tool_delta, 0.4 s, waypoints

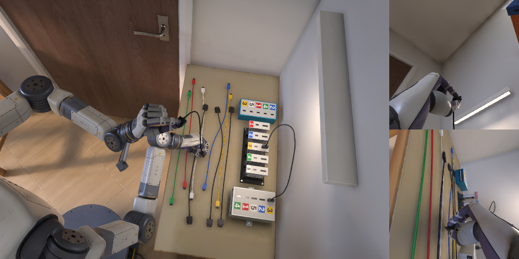R 75 1171 407, 48 77 -42, 75 -12 65, 3, tips 15 37 124, 25 55 126, 6 57 125, -10 42 56, -22 41 51. L -20 730 338, 99 -14 0, 14 99 -6, 0, tips 16 -38 124, 17 -57 125, 6 -46 62, -10 -43 56, -22 -42 51. Base. Camera 2000, 4 91 40, 100 -4 0

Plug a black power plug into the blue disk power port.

R505498505500500500512t500493500i500509499m500507500r500499507l500498507 L502501500502500500500t501491497i501510496m500500500r500500500l500500500 B500500500
